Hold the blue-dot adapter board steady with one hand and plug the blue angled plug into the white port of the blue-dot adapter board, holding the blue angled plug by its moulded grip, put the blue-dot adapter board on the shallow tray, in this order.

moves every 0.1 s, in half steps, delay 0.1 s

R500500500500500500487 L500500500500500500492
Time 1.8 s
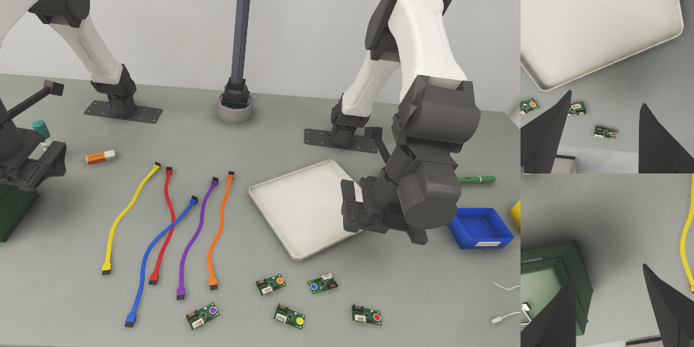C545 R410617356501600503599500490075 L557619342500600503600500490075

R518504501500502500500 L495502493500508498500
R544508503502506500485 L488506484501522496491
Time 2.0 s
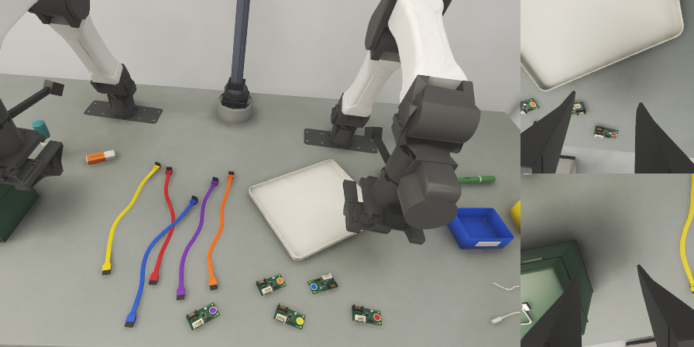C545 R410617356501600503599500490062 L557619342500600503599500490067

R578514508502512500500 L478512470501538492500
R606518509502516498487 L467520462502554490491
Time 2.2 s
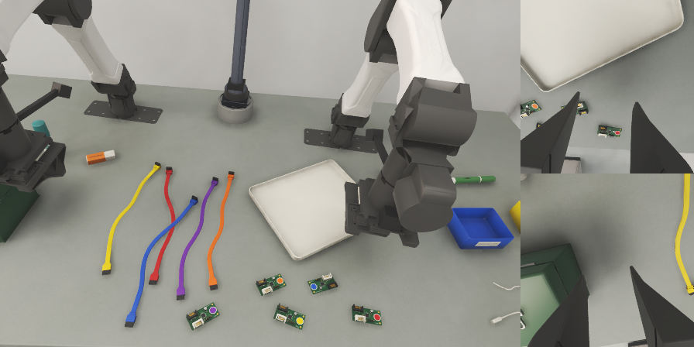C545 R415618356501600504599500487049 L556620340502600503598499482058

R624520510502518498500 L462524456500562488500
R630520510504520499487 L461524455500566488492
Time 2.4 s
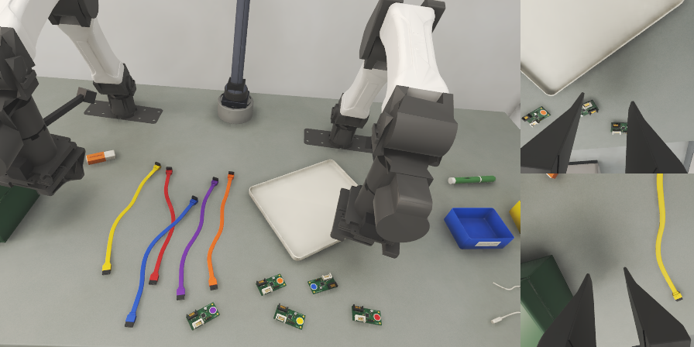C545 R425620357502600505598499482036 L553621336506600503593496464049

R632522511504520501500 L461522453500566488500
R632526513506520499500 L457522451502564488500
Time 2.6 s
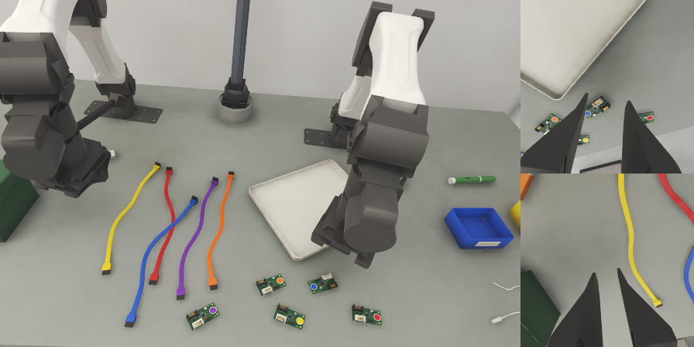C545 R438622358502600505597499476023 L549623332510600501583492445041

R631526515506518499500 L457522453502564486500
R629524514504518499500 L459522455500564486500
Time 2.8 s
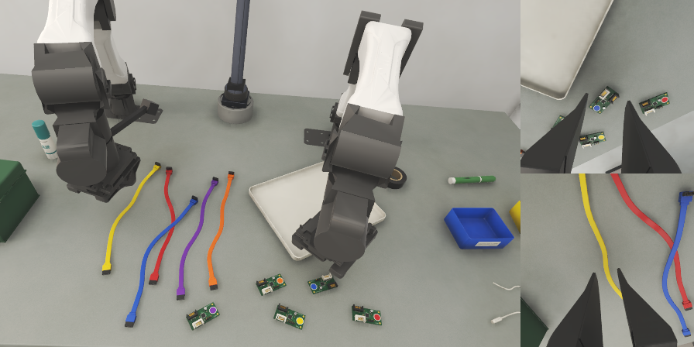C545 R450624359503600507595499470023 L545625327514599499570490429041

R621526513502518500500 L462526460502562488500
R612534512502516498500 L466532462504558488500
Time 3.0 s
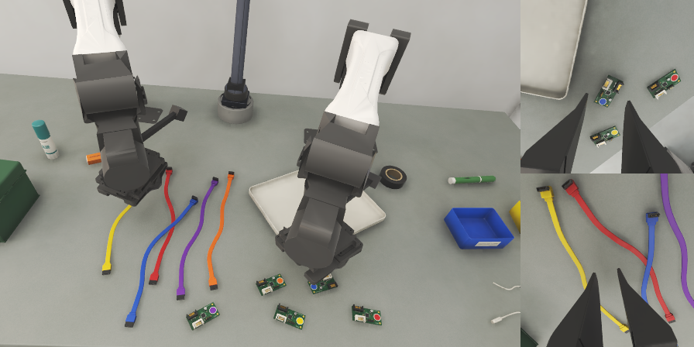C545 R462626361503600508593500464023 L542627324517598496553487416041

R584542509502512498500 L474540470506542491500
R548548506 L485548481507524493500
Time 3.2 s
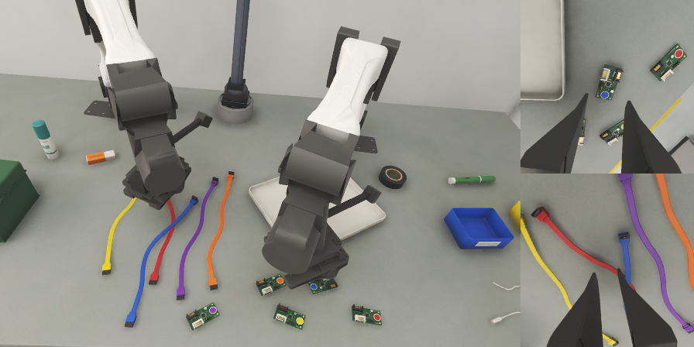C545 R471630362504600509591500459023 L539630320520598494537487408041

R524538504502502500500 L493540491507508495500
L497524495
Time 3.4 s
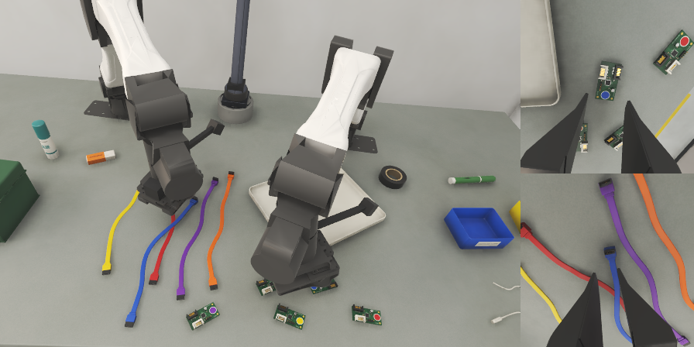C545 R475634362505600508591499458023 L538634319521598495531489406041

R502510502
L496502497500502500500
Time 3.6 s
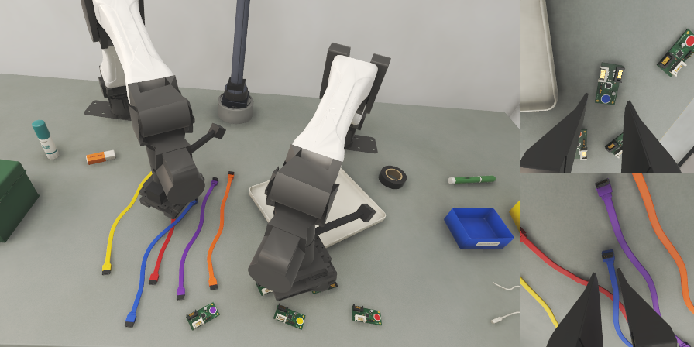C545 R475635362504600509591500458023 L538636319522597497531490406041

hold
hold
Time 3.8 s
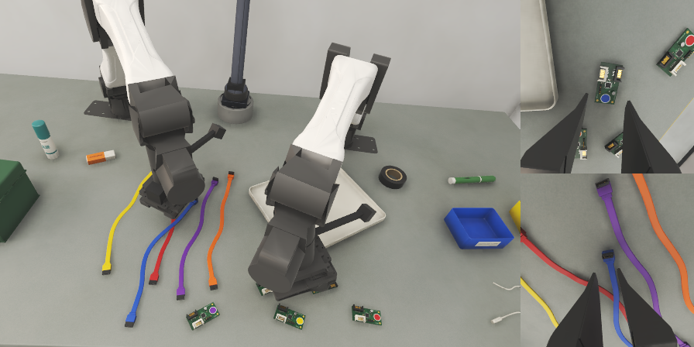C545 R475635362504600509591500458023 L538636319522598497531490406041

R504508503 L496506497
R506514503500500498500 L494508497502500498500
R506520503499500496500 L494512497506498499500
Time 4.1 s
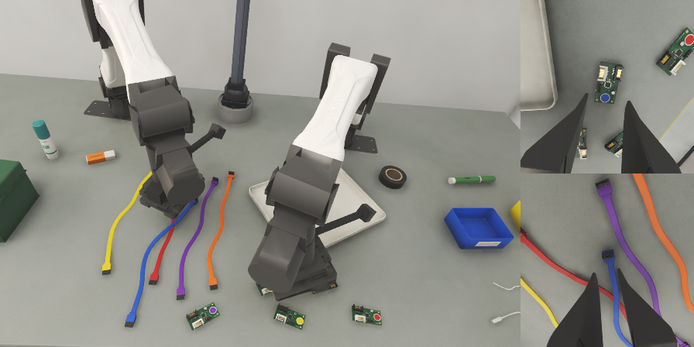C545 R475635362504600509591500458023 L538636319522598496531489406041

R506526503499498494500 L493514495506498499500
R508524503 L489516492
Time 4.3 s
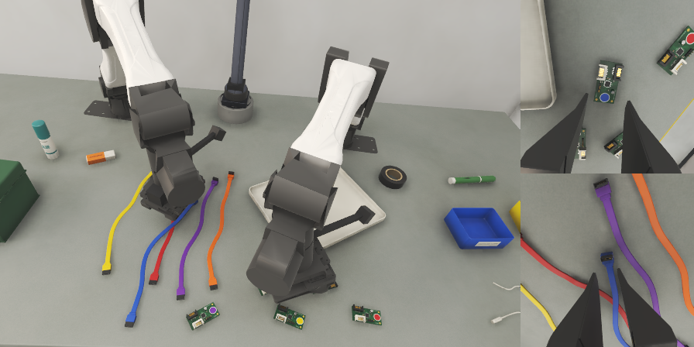C545 R476637362505599509591499458023 L538637318522597498532491406041

R508518503 L492518487502498500500
R502514500 L493520493502496502500
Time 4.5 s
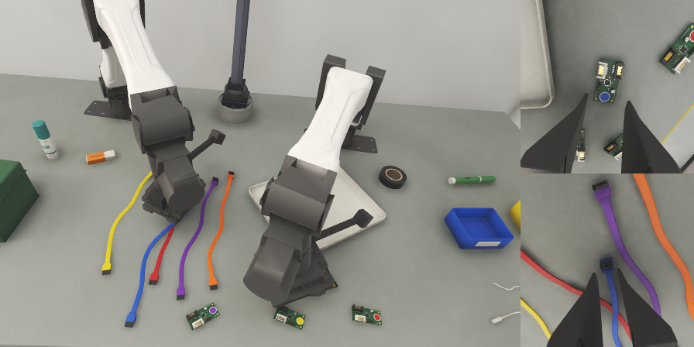C545 R476640362507599509591497458023 L537638318523597500532492405041

R502512502 L493522503504498501500
R500508502 L498520512506500499500
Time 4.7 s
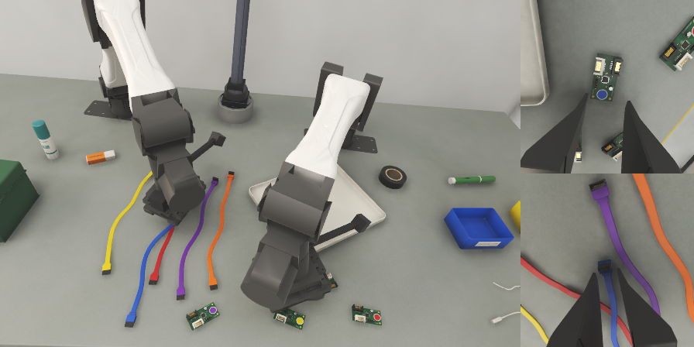C545 R476641362507599508591497458023 L536640316522598500533493406041

R500506502 L504518513507498497500
L504516511507498497500
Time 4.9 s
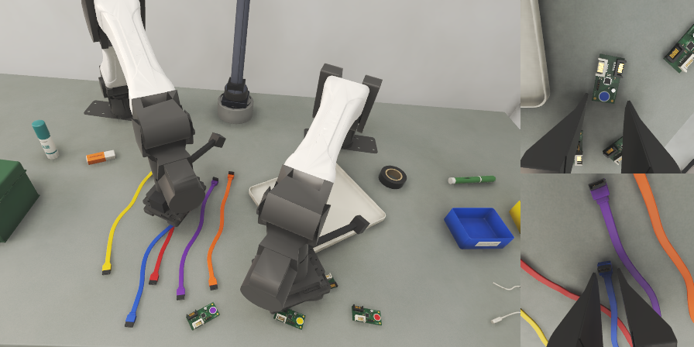C545 R476641362507599508591497458023 L536640317522597501533493406041

L503512507
hold
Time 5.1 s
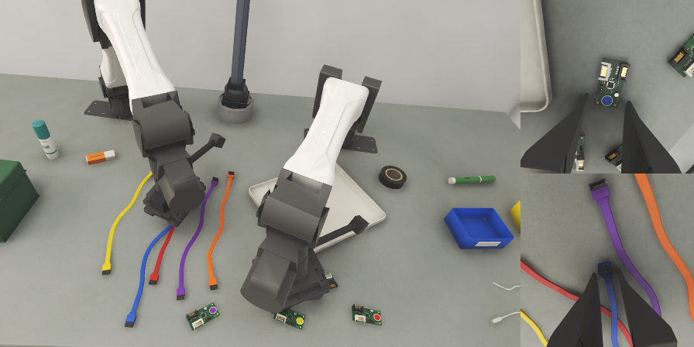C545 R476642362507599508591497458023 L536641318523597502533495406041

hold
L503506507504500499494
L505502507506500501490
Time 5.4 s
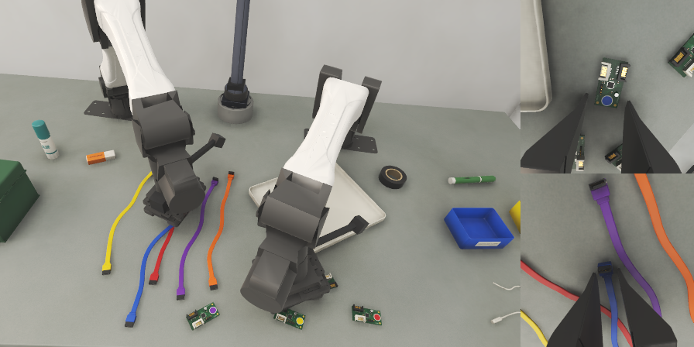C545 R476641362507599508591497458023 L537641318523597502533494406041

hold
L500506502
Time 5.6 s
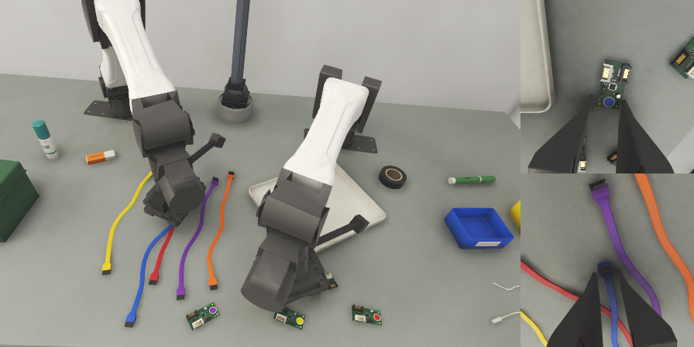C545 R476641362507599508591497458023 L537641319523597504533496406031

L500506498
hold
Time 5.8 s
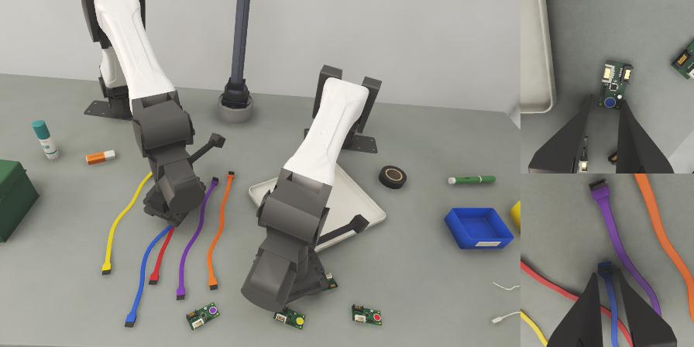C545 R476641362507599508591497458023 L537641319523597505533497406031

hold
hold
R502504500500500498477 L502506498500500500469
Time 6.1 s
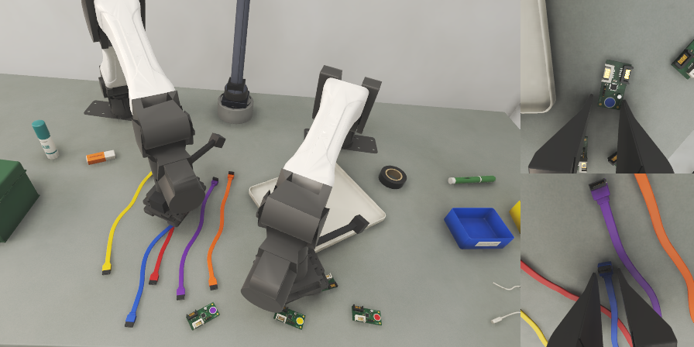C545 R476641362507599508591497458023 L537641319523597504533497406031

hold
L502506500
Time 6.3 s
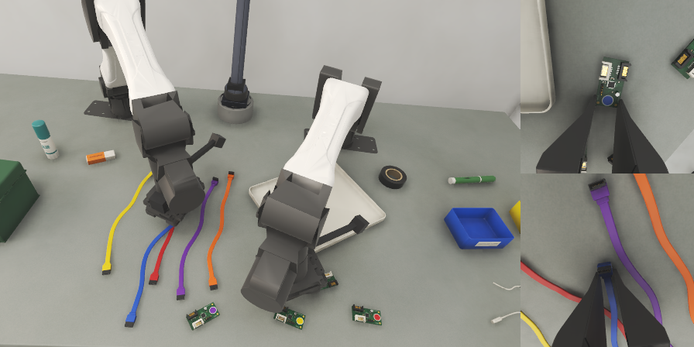C545 R476642362508599508591496458013 L537641318523597504533496406024

hold
R502490502500498500500 L504490501498502502500
R504470503498496500500 L502464500491504503500
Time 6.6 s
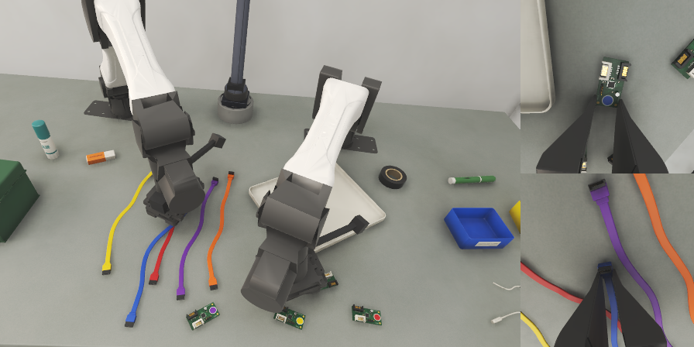C545 R476642362508599508591496458013 L537641319523597504533496406024

R506442503492488497500 L505444507485510504500
R513412508485476496500 L514438514479516503500
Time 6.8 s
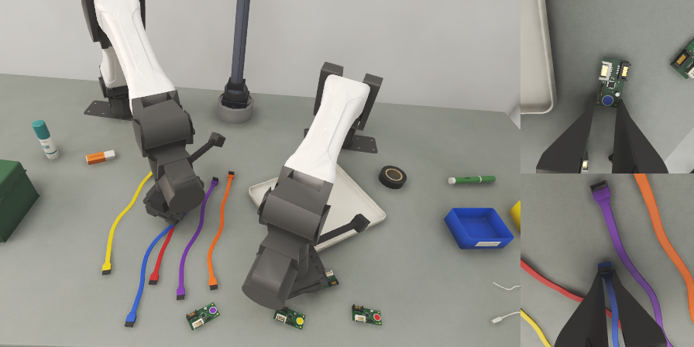C545 R476640363507599508591497459013 L536640319522598502532495405024

R518394513479466493500 L518448529480524501500
R524392516475460492500 L520466540482528497500
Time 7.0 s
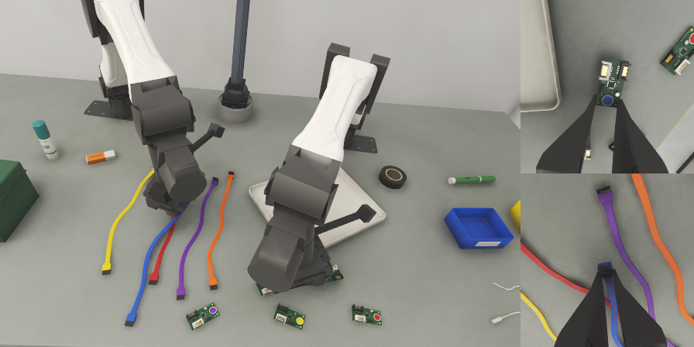C545 R477634363508600505593495465013 L538634320521598495528489405024

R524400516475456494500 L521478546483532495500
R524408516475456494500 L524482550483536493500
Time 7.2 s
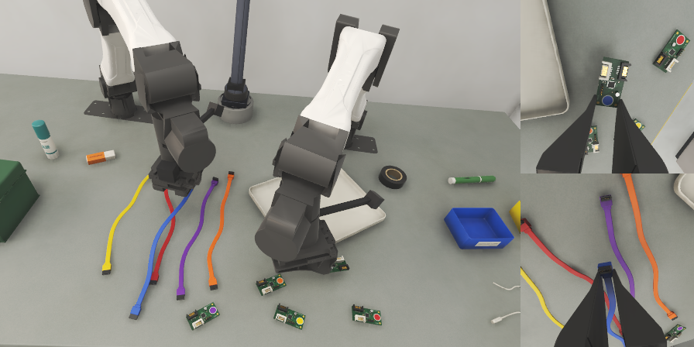C545 R479623364510599498597489477013 L539631323520597487519483403024

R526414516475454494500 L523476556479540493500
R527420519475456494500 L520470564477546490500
